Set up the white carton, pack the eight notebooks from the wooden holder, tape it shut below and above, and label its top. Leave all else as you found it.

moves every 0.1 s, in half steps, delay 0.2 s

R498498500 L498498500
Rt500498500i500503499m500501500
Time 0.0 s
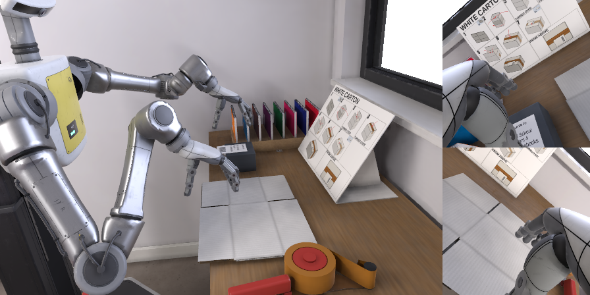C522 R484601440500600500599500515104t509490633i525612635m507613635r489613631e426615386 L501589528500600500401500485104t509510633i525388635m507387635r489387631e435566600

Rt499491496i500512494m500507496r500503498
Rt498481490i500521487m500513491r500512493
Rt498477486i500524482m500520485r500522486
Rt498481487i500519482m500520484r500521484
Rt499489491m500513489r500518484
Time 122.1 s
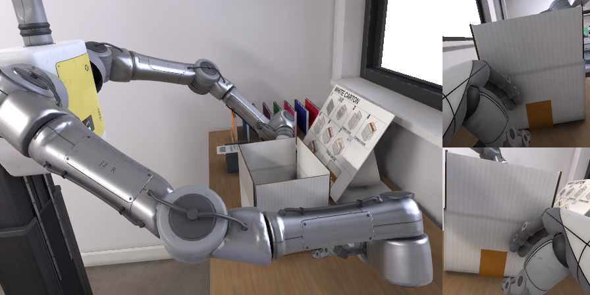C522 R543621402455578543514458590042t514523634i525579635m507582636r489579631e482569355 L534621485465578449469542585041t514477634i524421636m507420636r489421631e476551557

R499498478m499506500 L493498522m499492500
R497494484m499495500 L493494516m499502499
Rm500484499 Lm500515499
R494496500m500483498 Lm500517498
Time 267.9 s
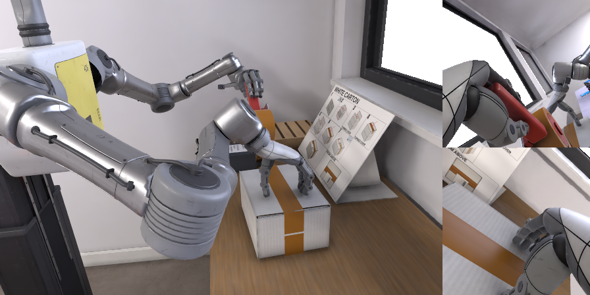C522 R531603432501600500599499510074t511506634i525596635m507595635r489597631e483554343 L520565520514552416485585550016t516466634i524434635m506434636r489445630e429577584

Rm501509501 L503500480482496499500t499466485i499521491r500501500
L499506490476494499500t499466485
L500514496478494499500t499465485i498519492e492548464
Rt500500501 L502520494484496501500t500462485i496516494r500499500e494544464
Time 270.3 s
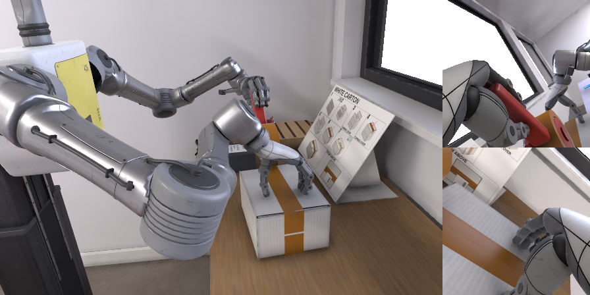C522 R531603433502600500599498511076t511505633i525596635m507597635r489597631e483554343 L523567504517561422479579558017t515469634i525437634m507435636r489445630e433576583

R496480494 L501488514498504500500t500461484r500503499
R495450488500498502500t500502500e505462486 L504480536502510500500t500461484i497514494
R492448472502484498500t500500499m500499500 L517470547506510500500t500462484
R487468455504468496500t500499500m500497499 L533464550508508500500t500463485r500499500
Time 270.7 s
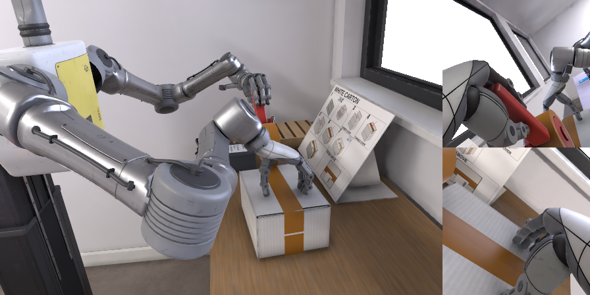C522 R531600432501600500599499511075t511507634i525596635m507600636r489597631e483551341 L524565505514565425480576562016t516468634i526436635m507435636r489444630e435573584

R486490439506456494500m500497499 L553458547510508499500t500464485i497516494r500498501e567448488
R488502429507452492500m500498499 L565458540510506497500t500464485r500499501
R487510425507450492500 L546470525t500464486r500501500
R485510427507450492500 L515488509502500500500t500464486r500499500
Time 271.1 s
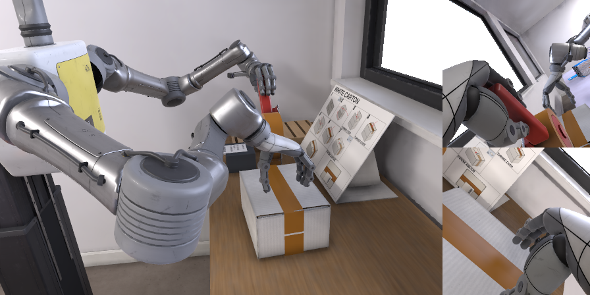C522 R529594423504600502594495534075t511506634i525596635m507597635r489597631e472544325 L533559516510570429484571568016t516468634i525436635m507435636r489443630e447563582

R483508427505450492500 Lt500465486
R483508427505450492500 L494496500t500465486i497515494
R485510427508450494500 Lt500466486r500502499
R490510431508454494500 L500498500t500467487i498515494
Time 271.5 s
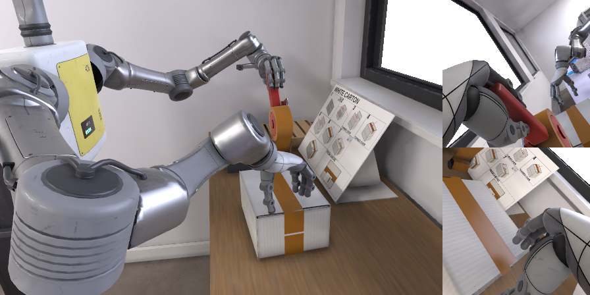C522 R527597408509599508575488565074t511506634i525596635m507596635r489597631e456533310 L537557518509572431485570570016t516468634i525436635m507435636r489443630e449561582

R495504454506472496500e490438495 Lt500467487
R499498482e502472502 Lt500467487
R498498498e506496504 Lt500467487i498514494
Re506502504 Lt500467487r500499501
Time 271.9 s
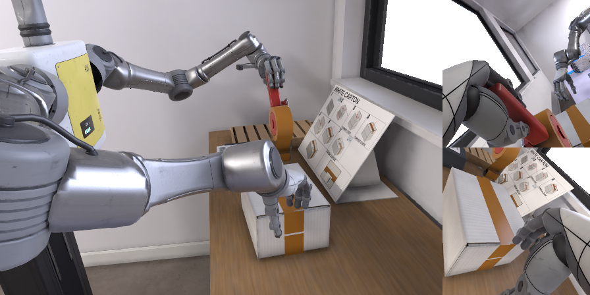C522 R525598396510598515554482582074t511506634i525596635m507596635r489597631e451522307 L537557518510572431485570570017t516468634i526436635m507435636r489445629e449561582

Lt500467487
Lt500467487
L496496498t500467487r500499500
Lt500467487
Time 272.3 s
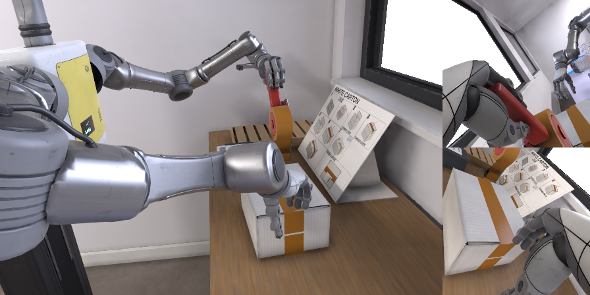C522 R525598396509598515555482582074t511506634i525596635m507596635r489597631e451521307 L537557518510572431485570570016t516468634i526436635m507435636r489444630e449561582

Lt500467487
Lt500467487r500501500
Lt500467487
Lt500467487
R506494506496490500500t500502500i500496500m500496500r500497500 L498496504496490504500t500467487r500499500
R525484512488472501500t501506500i500493500m500493500r500493500 L503498512495474516500t501466487
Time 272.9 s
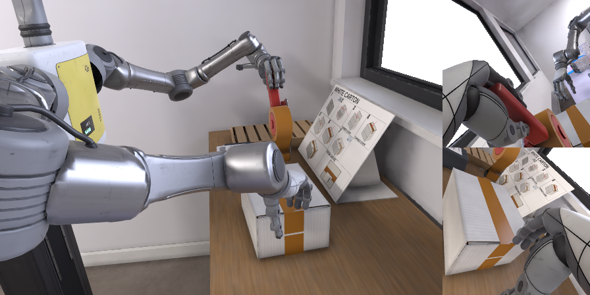C522 R525598396509598515555483582074t511506634i525596635m507596635r489597631e452522307 L537557518510572431485570570016t516468634i526436635m507435636r489444630e449561582

R537472522482458503500t501509500i500490500m500490500r500490500 L505498520494460524500t501466487
R540468528480454505500t502510500i500490500m500490500r500490500 L507498522492456527500t501467487r500501500
R536468530480452505500t502510500i500490500m500489500r500490500 L507496520492456525500t501467487e452474537
R536468526482452505500t502510500i500489500m500489500r500489500 L507496516492456525500t501467487
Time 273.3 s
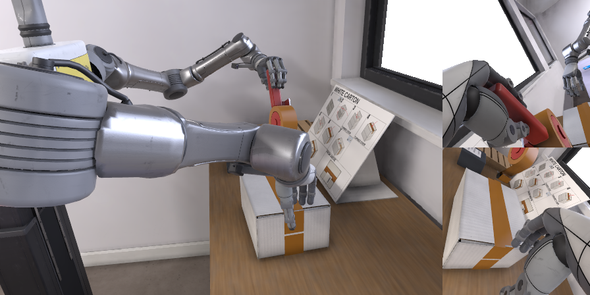C522 R532594400505600506532493594055t513514634i525586635m507586635r489586631e464514316 L539557521515572432458567561016t516468634i526436635m507435636r489443630e440560588

R538468526482452505500t502510500i500495500m500495500r500495500 L505498516494454524500t501466487r500499500
R540472526482452505500t500503500i500495500m500496500r500495500 L507500518494454526500t501466486i497514494
R531476520484462503500t500503500m500497500r500497500e558502567 L507502518492454527500t501466486
Rm500499500e530496538 L507504520492454525500t501466486i497515494r500501500e477422523
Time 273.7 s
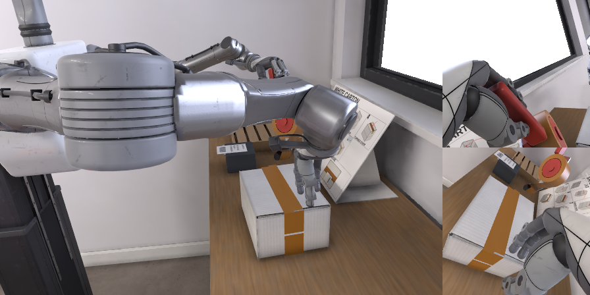C522 R541588405501600494493506600035t514525634i525575635m507576635r489576632e478515328 L542558525523574436426555537016t516468634i526436635m507435636r489443630e431549596

Rt501513497i499493498m500497499 L505506518493456522500t502465486r500502499e485468511
R496498496t500502500i500499500m500499500 L505506514493456522500t502465486i497516494e494522498
R498498496500500500500t500505499i500497500m500498500 L509516515494454524500t502465485r500499500
Rt499495501i500503501m500501501 L515524523492454525500t502465485r500500501
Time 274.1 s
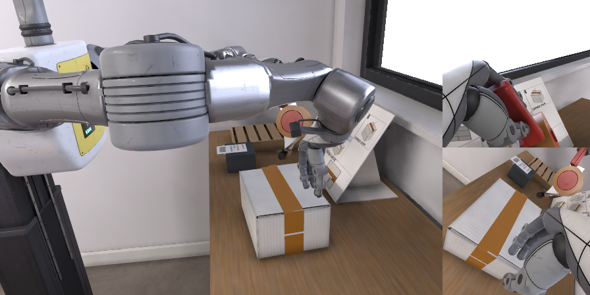C522 R542587406501600491489509599023t516532633i524570634m507573635r489574631e481514333 L544561529527576441410542513016t516468634i526435635m507435635r489444629e427541599

Ri500502500 L518530527492454525500t502465486
L516534525494454524500t502465486
L513534519495454524500t502465486r500497501
R496498498 L511530517495456524500t502466486r500496501
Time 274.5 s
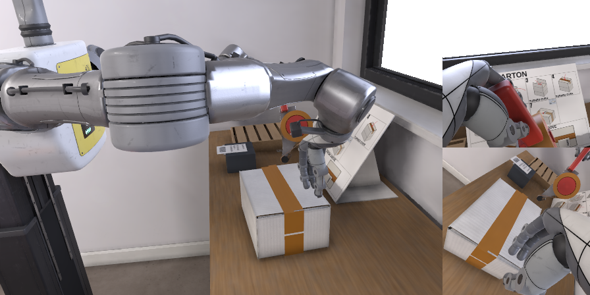C522 R543587406501600491489509599029t515528634i525573635m507574636r489574631e481514333 L547568535531579447405524480016t516468634i526436635m507435635r489444630e429552596

L509532513495466520500t502466487
L507538512497482510500t502466487r500501499
L505540510t502466486r500503499
L500538506t502466486i497515493m499515492r500503499
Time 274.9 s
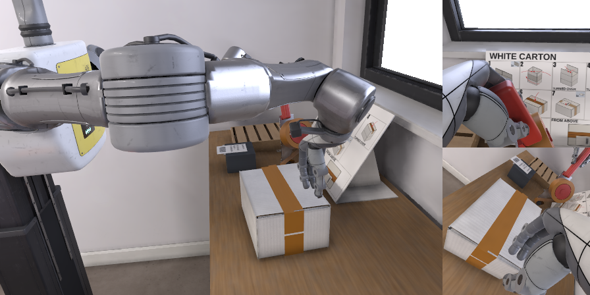C522 R542587406501600491489509599030t515528634i525573635m507574636r489574631e481514333 L550576538531582452410510458016t515468634i526436635m507435635r489441631e433558592

L498526500t502467487
L496512496t502467487r500499500
L498500498t502464485i497517493m498516492
Lt503463484i497518493m498517492
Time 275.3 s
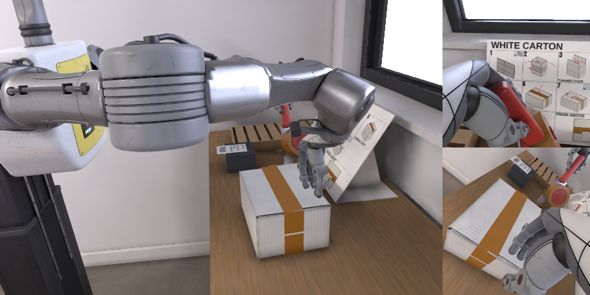C522 R542587406501600491489509599030t515528634i525573635m507574636r489574631e481514333 L550582539532582452410510458016t516468634i526435635m507435635r489444630e432562591

Lt503462483i497519492r500502499
L493506508504500500500t502467487i497516493m501515492
L486520529512502503500t501472489i497515494m501514493r500501500
L480530537516504507500t501475491i498513495
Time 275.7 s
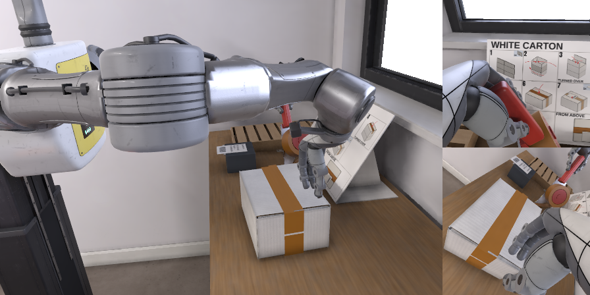C522 R542587406501600491489509599030t515528634i525573635m507574636r489574631e481514333 L550583540531582452410510458016t516467634i525435635m506435635r489444630e432562591

L478536529517504509500t500477493i499512496m499513494r500498501
L479540519517504509500t500479493
L483540509517504509500t500480494i498511497
L482540503517504509500t500480494i498510497
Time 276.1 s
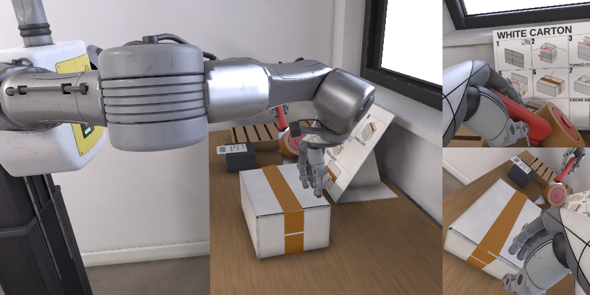C522 R542587406501600491489509599030t515528634i525573635m507574636r489574631e481515333 L546590547525589461408509461017t516467634i525435635m506434636r489443630e429559594

L482542499519504509500t499482495e510502495
L484546497519504509500t499483495e512506493
L486548495518504507500t499483496m499513494r501503498e513514489
L486550493519504509500t499483495
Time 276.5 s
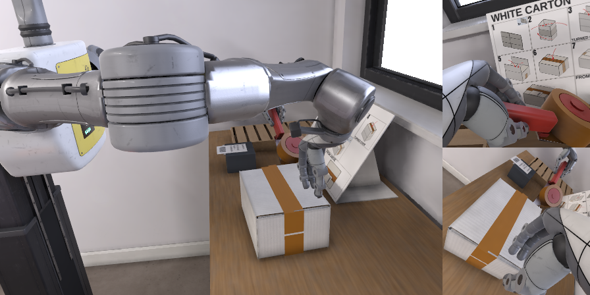C522 R542587406501600491489509599030t515528634i525573635m507574636r489574631e481515333 L543600548518594470407507465017t516467634i525434635m507434636r488439632e429560593

L485552491521504509500t499483496i499510497r501506497
L489552487521502509500t499483495i499509497m500511495r501508496
L489554483519502509500t499483495r501510495
L491554479519504509500t499481495i499507498m500509496r500511495
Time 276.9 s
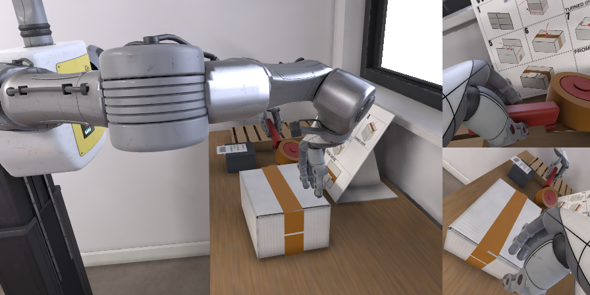C522 R542587406501600491489509599030t515528634i525573635m507574636r489574631e481515333 L540611547511598482406504468017t515469634i525435635m506436635r489436633e431564591

L491556479519504509500t499480494
L491556483519502509500t499480494m500508496r500510496
L491556489517502509500t499480494
L494544496512500507500t499480494e519516479
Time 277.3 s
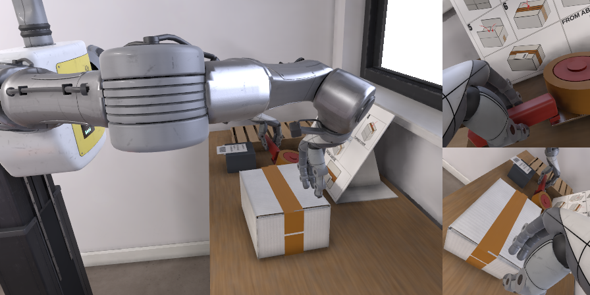C522 R542587406501600491489509599030t515528634i525573635m507574636r489574631e481514333 L538624544503600493405501470017t515470635i524436635m506437635r488437632e435570586

L496522500508500503500t499479494m499507497e513506489
L498504500504500500500t499479494i500505498e508502494
Lt499479494m499506498
Lt499479494i500504499
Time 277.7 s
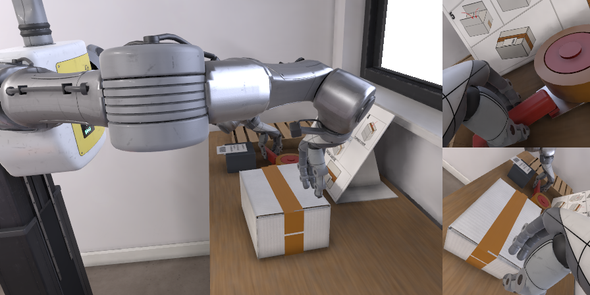C522 R542587406501600491489509599030t515528634i525573635m507574636r489574631e481514333 L537630543500600499404500471017t515470635i524437634m506437634r488438632e436572584

L498500500502500500500t499489498i500502500m500503499r500505498
L498498500t500501500i499500500m501500500r500501500
L498496500r500499500
L498492500i500499500m500499500
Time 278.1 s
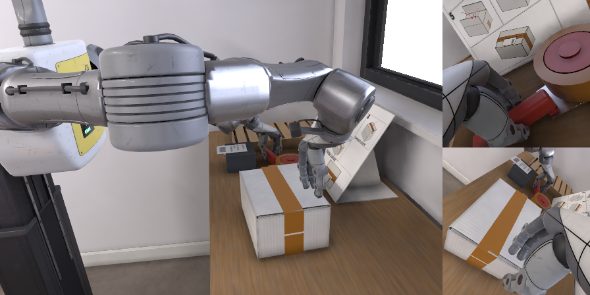C522 R542587406501600491489509599030t515528634i525573635m507574636r489574631e481514333 L537630543500600500404500471019t515472635i525437635m506437635r488438632e436572584

L498488500t500500499i500499500m499499500r500499500
L498482498i500498500m499498500r500498500
L498470498t499504500i500495500m500495500r500495500
L498456500t499504500i500492500m500491500r500491499
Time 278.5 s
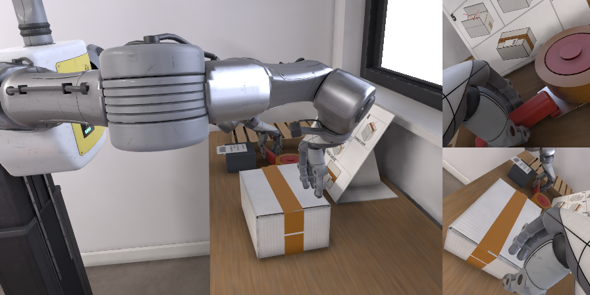C522 R542587406501600491489509599030t515528634i525573635m507574636r489574631e481514333 L537628544500600500404500471022t515473634i524435635m506436635r488436632e437571584

L498460500t500501500i501493501r500490499
L498476498t500498500i501495501m500495501
hold
L498498500m501499500
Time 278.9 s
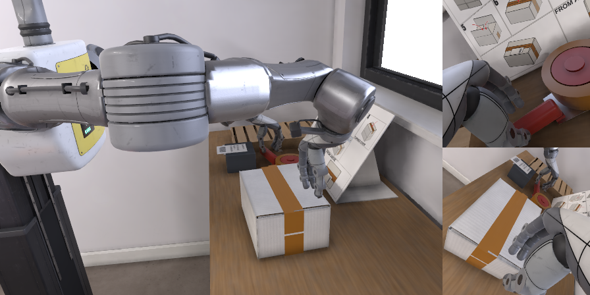C522 R542587406501600491489509599030t515528634i525573635m507574636r489574631e481514333 L537621543500600500404500471032t514475634i525427635m506427635r488426631e437568586

Lt500499500
hold
Lr501500500
R498488498e504496504 L498488498e508488498
R498474498e504480504 L498472498e508474498
R498458500e504464506 L498456500e506460498
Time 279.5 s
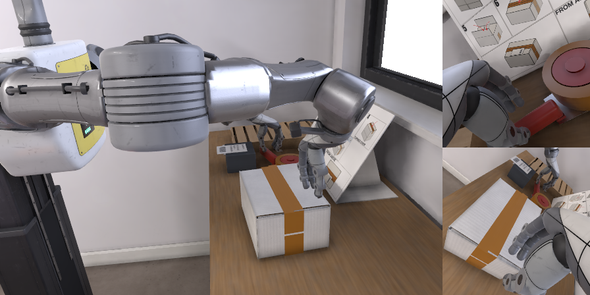C522 R542587406501600491489509599030t515528634i525573635m507574636r489574631e481514333 L537621544500600500404500471031t515474635i525426636m507426635r489425631e437567586

R496446500e504456506 L496448500e506454498
R496442500e504456504 L498444500e506452498
R498448500e504458504 L498448500e506454498
R498456500e504460506 L498454500e506458496
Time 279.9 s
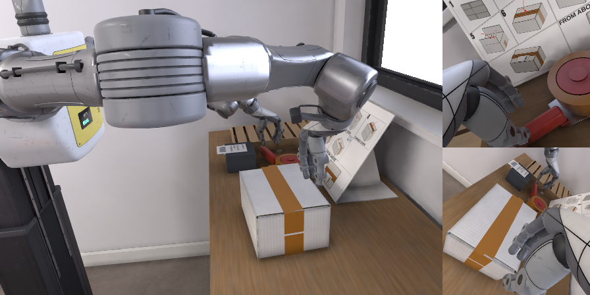C522 R542578406501600491489509599030t515528634i525573635m507574636r489574631e481504332 L537612543500600500404500471031t515474635i525426636m507426635r489425631e437557586

R498458500e504460506 L498458500e506460496
R498466500e504464506 L498466500e506464494
R498480498e506480506 L498480498e504478494
L498494498
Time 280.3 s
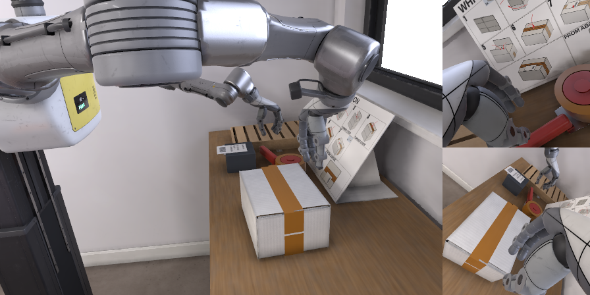C522 R542568406501600491489509599030t515528634i525573635m507574636r489574631e481495333 L537603544500600500404500471031t515474635i525426636m507426635r489425631e437548586

hold
R498498500
hold
L496496500
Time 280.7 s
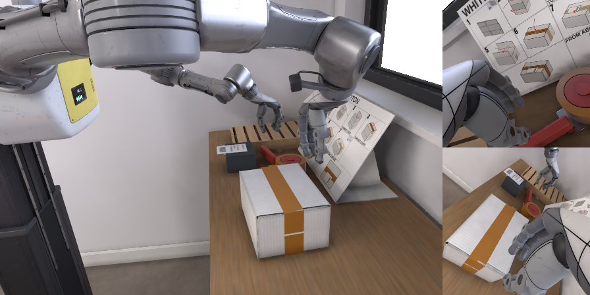C522 R542567406501600491489509599030t515528634i525573635m507574636r489574631e481495333 L537602543500600500404500471031t515474635i525426636m507426635r489425631e437547586

L476488499496518492500
L452478499491540485500
L442474502489552479500
L448478501489558477500
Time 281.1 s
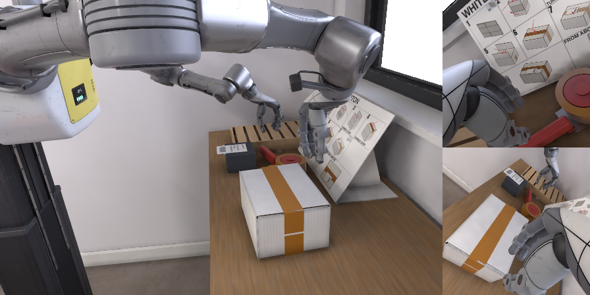C522 R543567406501600491489509599030t515528634i525573635m507574636r489574631e481495333 L534600543504600498402503479031t515474635i525426636m507426635r489425631e430545591

L452482501487558477500
L452484501487558477500
L450484501487560477500
L450482499487560479500
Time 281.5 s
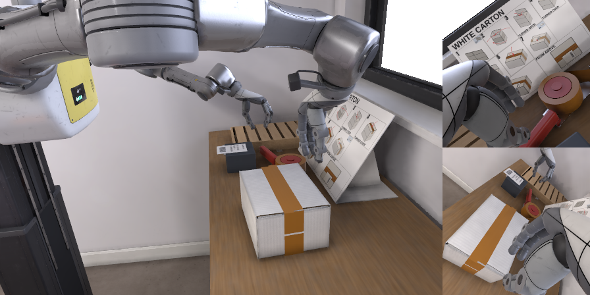C522 R542567406501600491489509599030t515528634i525573635m507574636r489574631e481495333 L524596543516598486404519519031t515474635i525426636m507426635r489425631e415534600

L454480501487554481500
Re502502504 L460482504487546481500e540384504
L460484506489542481500
L452488501489550483500
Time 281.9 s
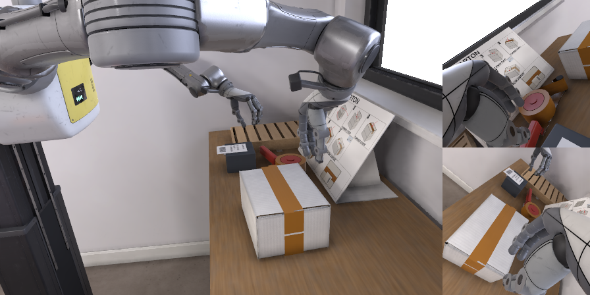C522 R542567406501600491489509599030t515528634i525573635m507574636r489574631e481495333 L516593542523593470423536553031t515474635i525426636m507426635r489425631e416511603

L450490501489556481500
L448496501487560481500
L448502501487552481500
L448506499489518483500
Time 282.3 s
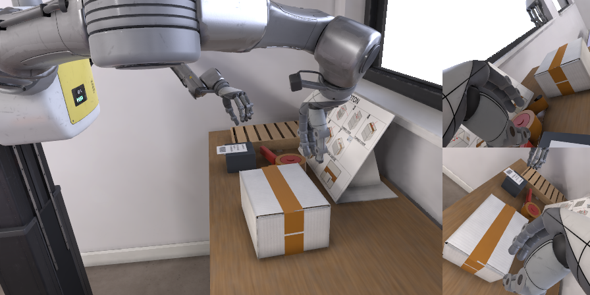C522 R542567406501600491489509599030t515528634i525573635m507574636r489574631e481494333 L506590542523586455452550572031t515474635i525426636m507426635r489425631e421506602

L446512495489482485500
L441514494491456487500
L441520492491444487500
L441528492491440489500e430510508
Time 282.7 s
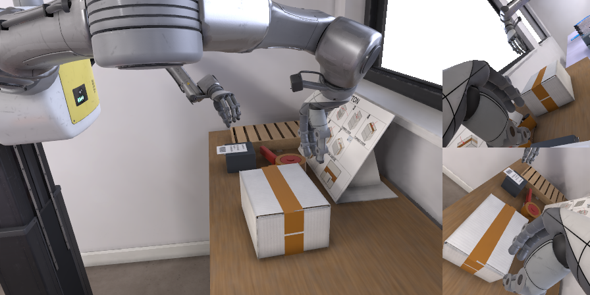C522 R543567406501600491489509599030t515528634i525573635m507574636r489574631e481494333 L496592542532579448463561570031t515474635i525426636m507426635r489425631e411507604

L443534489491440489500e456522503
L445538489493438488500e470532502
L447540489493436488500
L451538491493438488500
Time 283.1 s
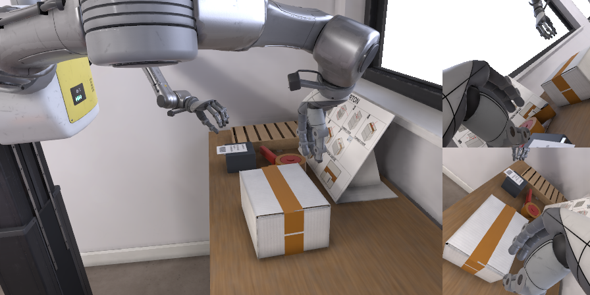C522 R542567406501600491489509599030t515528634i525573635m507574636r489574631e481494333 L486597541558572461444570545031t515474635i525426636m507426635r489425631e400511605

L457532491493438488500
L463530490493438488500
L471534490495442490500
L484546495498462494500
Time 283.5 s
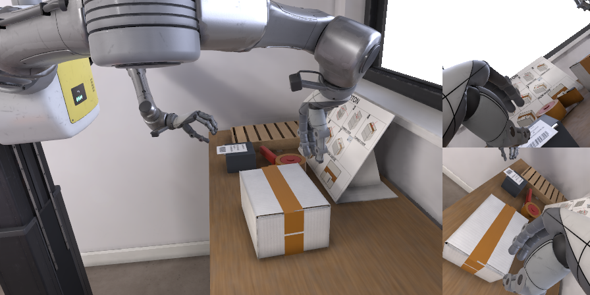C522 R542567406501600491489509599030t515528634i525573635m507574636r489574631e481494333 L476605540577564492437577509031t515474635i525426636m507426635r489425631e396529603

L496552496500484498500
L500534498
L498512498500498500500
hold
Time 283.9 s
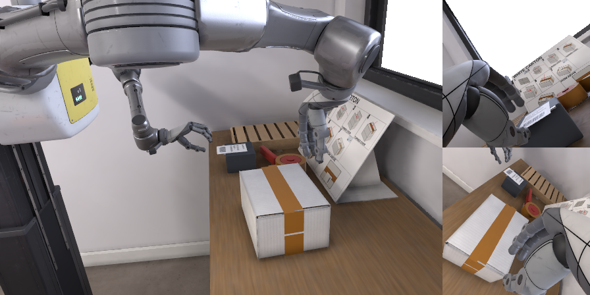C522 R542567406501600491489509599030t515528634i525573635m507574636r489574631e481494333 L475614540579562504438579497031t515474635i525426636m507426635r489425631e394544599

hold
L512500501
L524504501
L528506500
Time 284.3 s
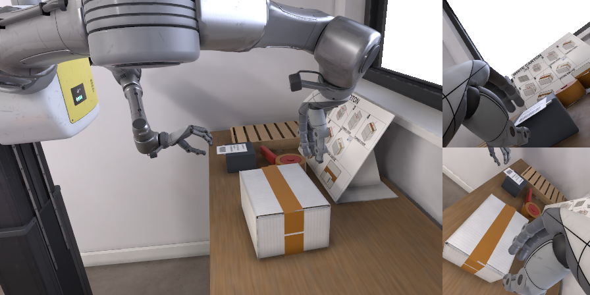C522 R542567406501600491489509599030t515528634i525573635m507574636r489574631e481494333 L475614540579562505438579497031t515474635i525426636m507426635r489425631e395544598

L528506500e524506497
L528506502e526506496
L526508500
L526508500
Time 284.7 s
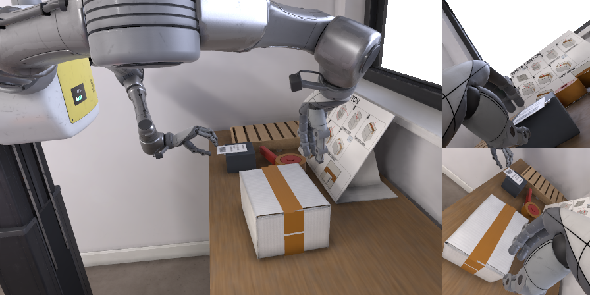C522 R542567406501600491489509599030t515528634i525573635m507574636r489574631e481494333 L481616541579562504439579497031t515474635i525426636m507426635r489425631e399546597

L524506501
L516502501
hold
hold
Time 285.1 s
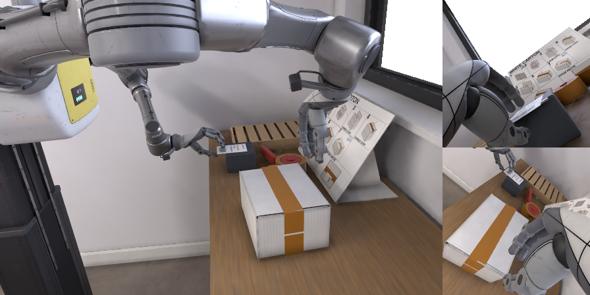C522 R542567406501600491489509599030t515528634i525573635m507574636r489574631e481494333 L487618541579562504438579497031t515474635i525426636m507426635r489425631e401548597

hold
Lt501495500i500504500m500503501r500504500
L498498498t501494500i500506500m500504501r500505500
Lt501494500i500506500m500505500r500505500
Lt501495500i500506500m500506500r500505500
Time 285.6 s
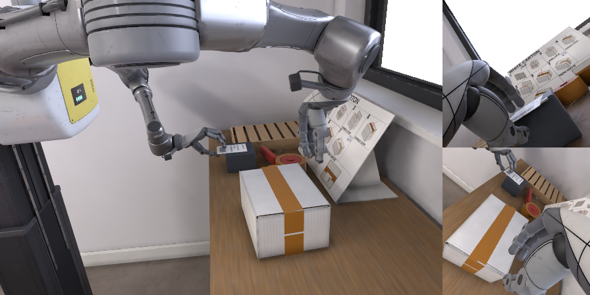C522 R542567406501600491489509599030t515528634i525573635m507574636r489574631e481494333 L487618541579562504438579497025t515470635i525429636m507428636r489428631e401548597

Lt501495500i500506500m500506500r500505500
Lt501495500i500506500m500506500r500505500
Lt501495500i500506500m500506500r500505500
Lt501495500i500506500m500506500r500505500
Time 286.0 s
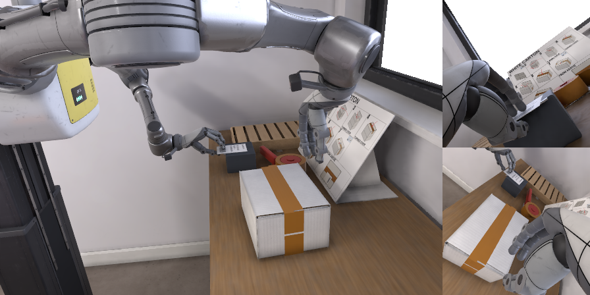C522 R542567406501600491489509599030t515528634i525573635m507574636r489574631e481494333 L487618541579562504438579497011t516463635i525437636m507436636r489434631e402548597

Lt501495500i499501499m500501499r500505500
Lt501494500r500505500
Lt501495498i499506498m499504498r500507500
Lt501492497i499509498m499506499r500506500
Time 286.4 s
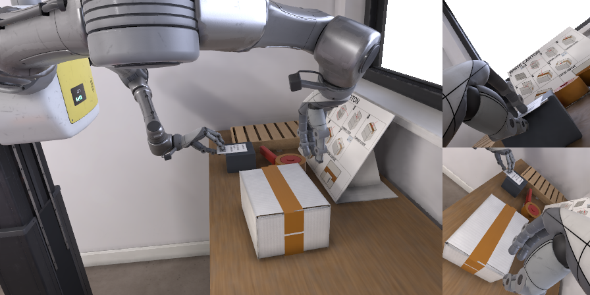C522 R542567406501600491489509599030t515528634i525573635m507574636r489574631e481494333 L487618541579562505438579497007t517461635i525438636m507437636r489441632e401548597

Lt501492497r500502499
Lt501491497i499506498m500503499r500503499
Lt500492497
Lt500492498r500502499
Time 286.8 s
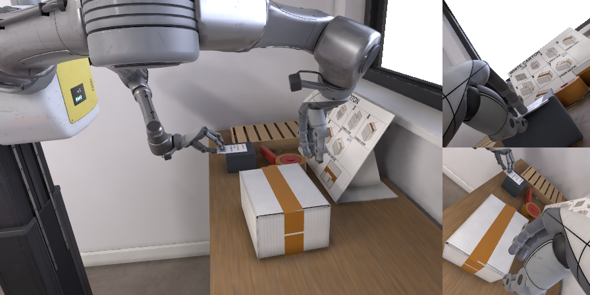C522 R542567406501600491489509599030t515528634i525573635m507574636r489574631e481494333 L487617541579561505439579497003t517460634i525441636m506440636r489444632e401548597

Lt500493498r500503499
R498502500 L496490500t500492497i499506498m500503499
R498508498 L490464499t500490497
R498512498 L484444497t499491497i499507498m500503499r500504498
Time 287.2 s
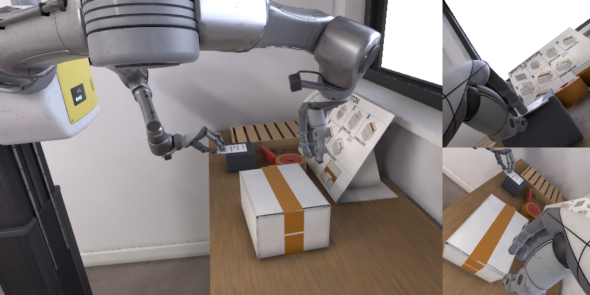C522 R542567406501600491489509599030t515528634i525573635m507574636r489574631e481495333 L487617541579561505439579497001t517458634i525442636m506441635r489444632e401547597

R496512498 L480436497t499493498i499506498m500503499r500502499
R496512498 L486438495t499493497i499506497m500504498
R496514498 L495442490t499491497i498507497m500505498
R498516500 L505446484500506498500t499491497
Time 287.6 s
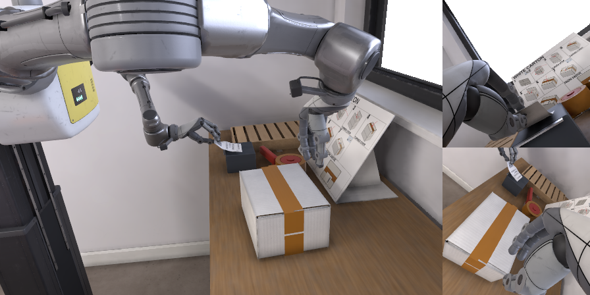C522 R542570406501600491489509599030t515528634i525573635m507574636r489574631e482496333 L484605540578562505438579497000t518456633i525444635m507442635r489447631e400538600

R500514500 L514450475498516496500t499491497
R500512500 L528456464498526496500t498491497
R498512500 L543462451496536494500t498491497
R496514498 L555468445496540494500t498491497e540480502
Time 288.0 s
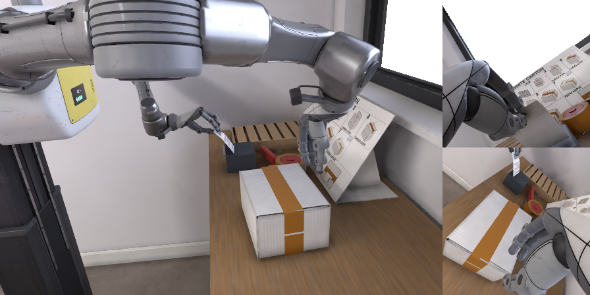C522 R542574406501600491489509599030t515528634i525573635m507574636r489574631e482498333 L488594535579561496439580502000t518456633i524444635m507443635r489447631e402531602

R496514498 L560472440496542494500t498491497e548488497
R498514498 L564474436494542494500t498491497i499507498
R498514498 L564476436494542496500t498491497
R498514498 L562474436496542496500t497491497
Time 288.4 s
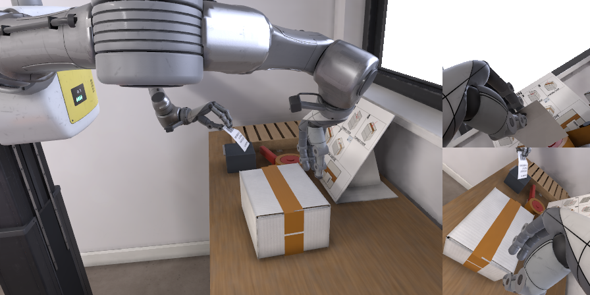C522 R542577406501600491489509599030t515528634i525573635m507574636r489574631e482500334 L500588522577557471446582516000t518456633i525444635m507443635r489447631e410529602

R498512498 L564472436496542494500t497490496m499505497
R498512500 L564474436496542494500t497490496
R496512500 L566474436496542494500t497490496
R496514500 L566474436496542494500t497490496m500504498e580522465
